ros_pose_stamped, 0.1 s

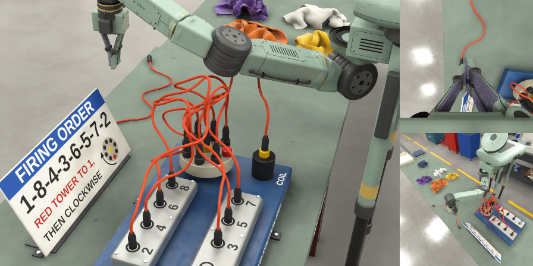R 821 213 217, 3 -1 -100, -98 -22 -3, 0. Base. Camera 18 1334 911, 36 -74 -57, -90 -44 0
pose: {position: {x: 0.8210, y: 0.2132, z: 0.2167}, orientation: {x: -0.780, y: 0.626, z: -0.016, w: 0.007}}
gripper: {position: 0.0000}
base: {forward: 0.0000, left: 0.0000, turn_left: 0.000}

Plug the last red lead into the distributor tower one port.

pose: {position: {x: 0.8221, y: 0.2162, z: 0.2118}, orientation: {x: -0.777, y: 0.629, z: -0.009, w: 0.015}}
base: {forward: -0.0001, left: 0.0000, turn_left: 0.000}
